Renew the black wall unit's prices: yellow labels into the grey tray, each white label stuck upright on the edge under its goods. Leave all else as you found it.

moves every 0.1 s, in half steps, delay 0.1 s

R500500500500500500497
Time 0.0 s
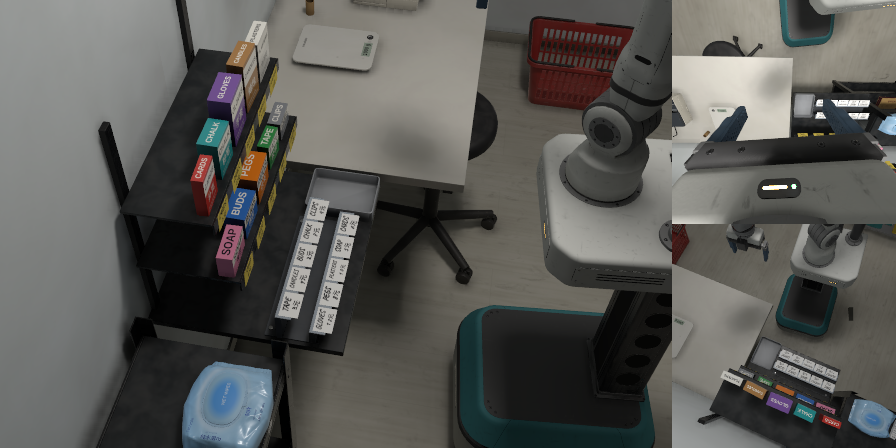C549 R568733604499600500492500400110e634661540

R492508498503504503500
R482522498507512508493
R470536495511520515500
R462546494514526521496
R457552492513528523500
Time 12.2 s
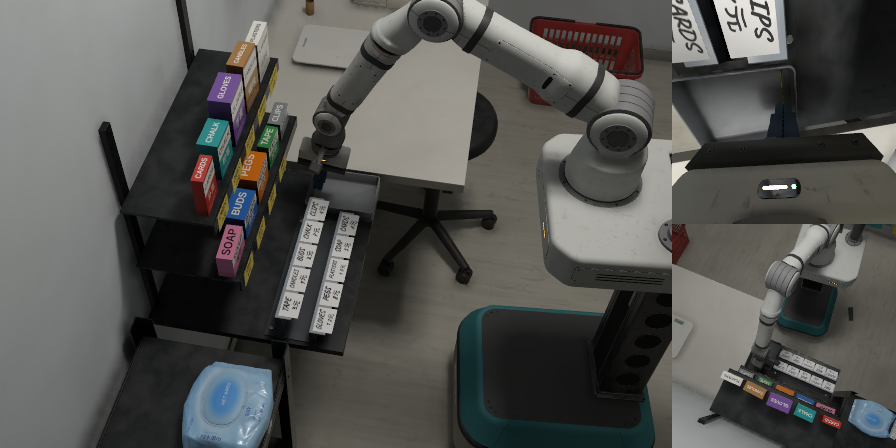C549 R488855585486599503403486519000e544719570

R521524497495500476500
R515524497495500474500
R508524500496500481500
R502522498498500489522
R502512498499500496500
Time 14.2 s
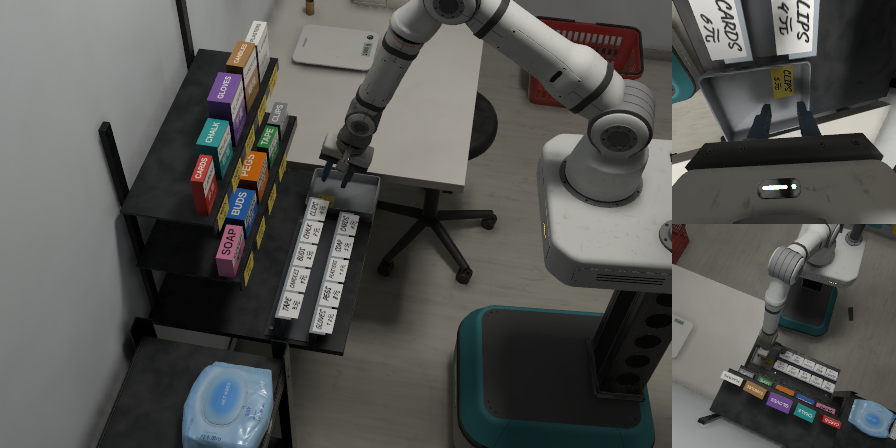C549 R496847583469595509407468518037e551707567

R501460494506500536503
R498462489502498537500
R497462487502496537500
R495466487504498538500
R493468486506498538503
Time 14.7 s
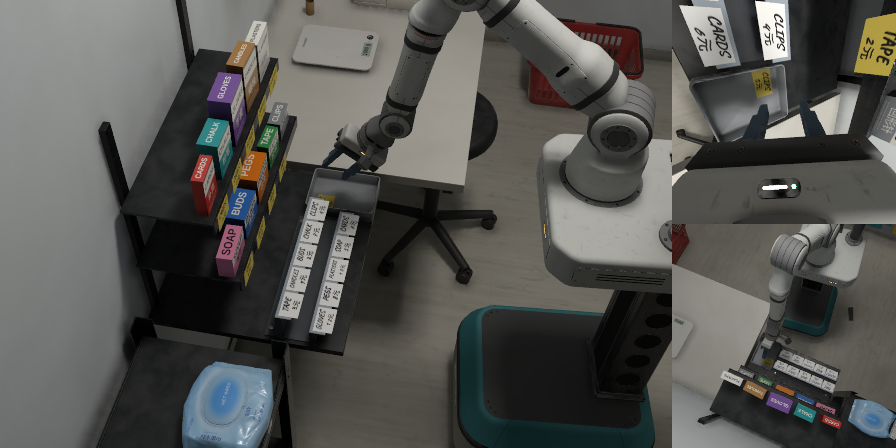C549 R496836581440579513422439515045e555700567

R493472486506498538500
R493472486506500538500
R491474484506500538500
R489476483506500536500
R489478483506500536500
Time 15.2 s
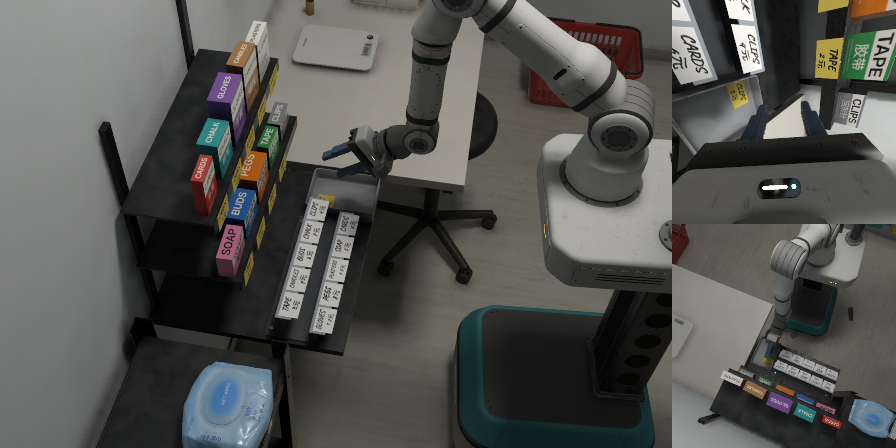C549 R495828577417554516447416510048e552705566

R489478485506500538500
R487480487508500539500
R485480486508500539500
R480482487508500539500
R478486489506500538500
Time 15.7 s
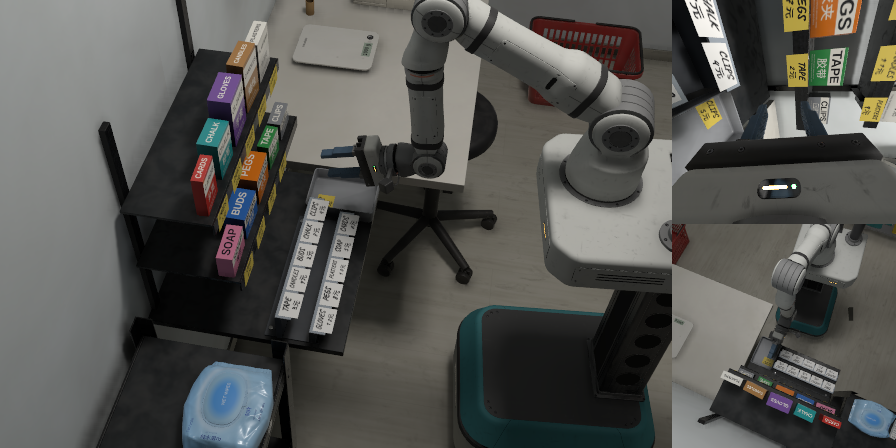C549 R491823573404523519477403504048e544717564

R466494497506500538500
R452502504506500536500
R449506507506500528500
R456504507504500517500
R468500505502500511500
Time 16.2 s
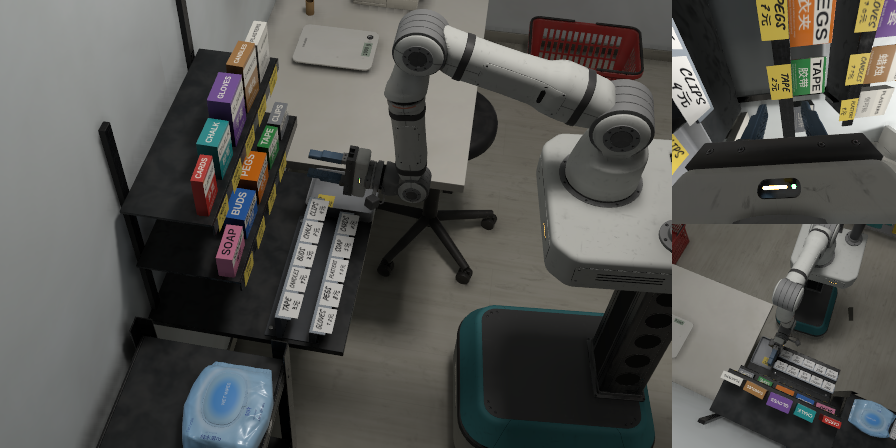C549 R481822573402491519509400499048e537735563

R481500504501500506500
R491500504
R496500501
hold
hold
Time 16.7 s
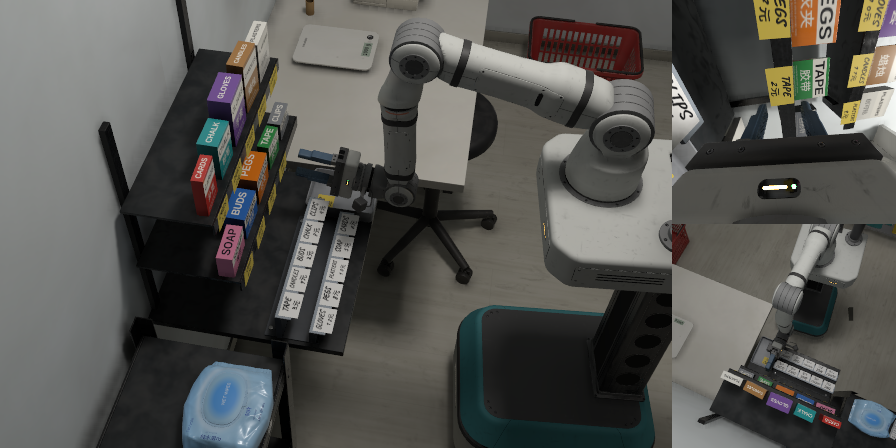C549 R476822574403486519514401498048e536738563

hold
R485500503
R471500504
R464498504
R468496505
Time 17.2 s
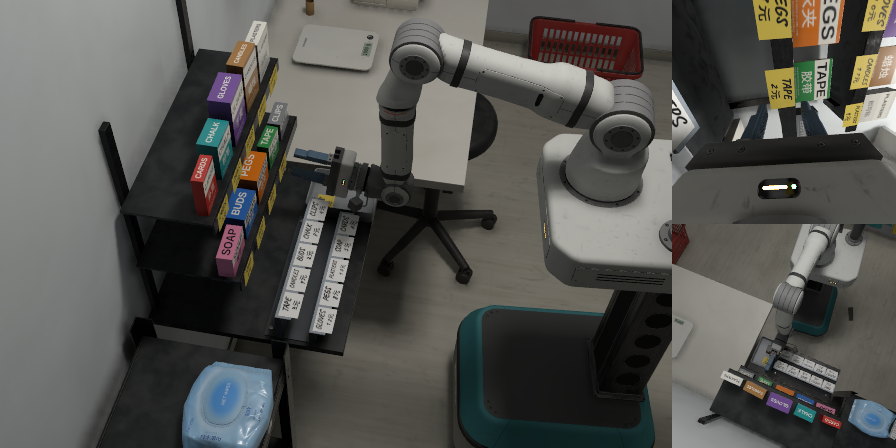C549 R473822574403486519514401498048e536738563

R476494505
R487494503
R498494502
R506492499
R513492499
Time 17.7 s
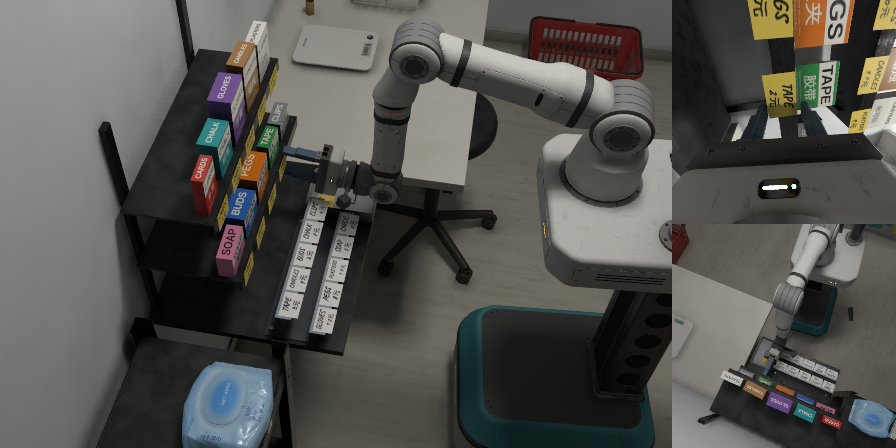C549 R468821575403486519514401498048e536737562

R513492497500500500490
R513492499
R511496498500500500479
R506502499
R502506498500500500484
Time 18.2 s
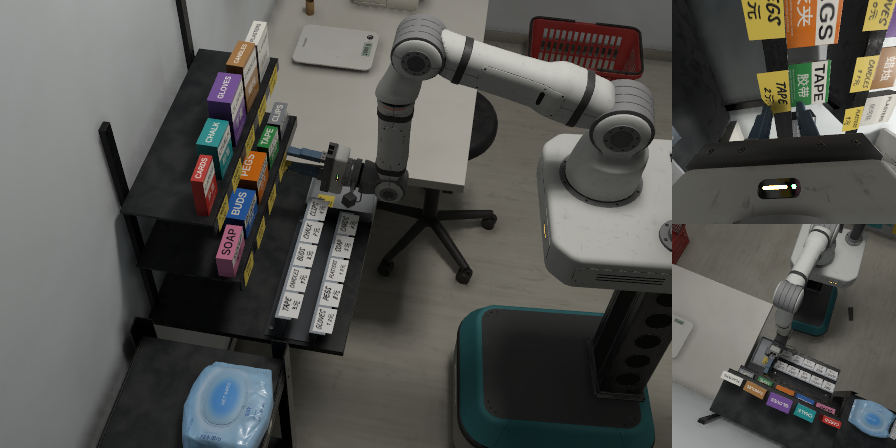C549 R471819575403486519514401498030e537736563

R500510500
R498512500
R498514500
R500514500500500500487
R500510500
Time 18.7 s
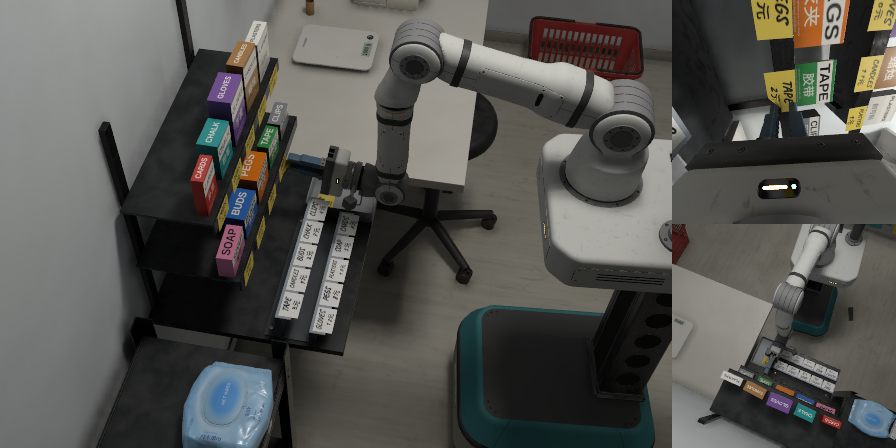C549 R471822574403486519514401498014e536738562

R498506502
hold
hold
R498500502500506500500
R500500500500510500500
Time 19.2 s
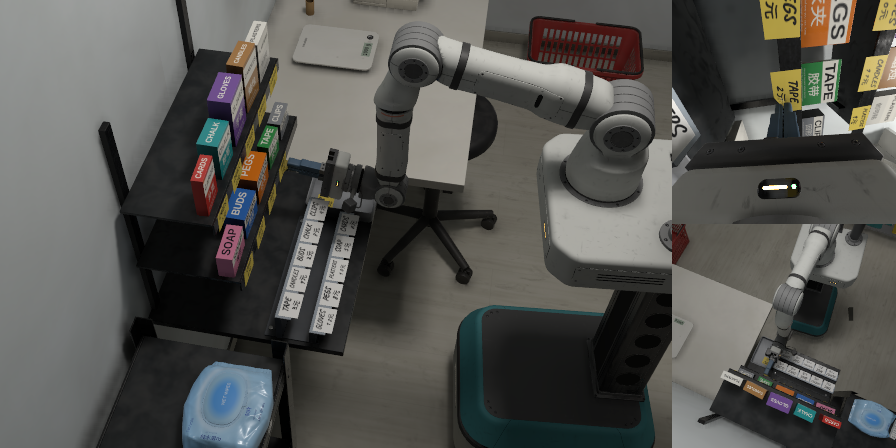C549 R471824574403486519514401498000e535740563

R500500500500518500500
R500500500500522500500
R500500500500522500500
R500500500500516500500
R502500500500510500500
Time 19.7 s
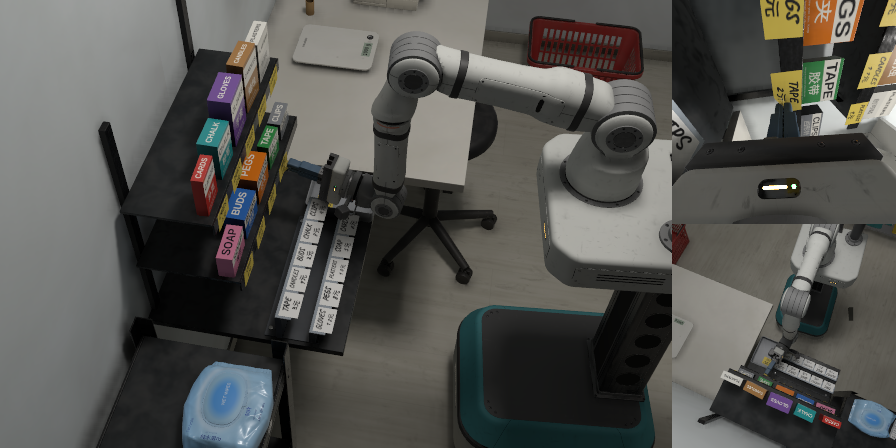C549 R471824574407486533514401495000e534740555

R504500499
R507500497
R510500494
R507500495
hold
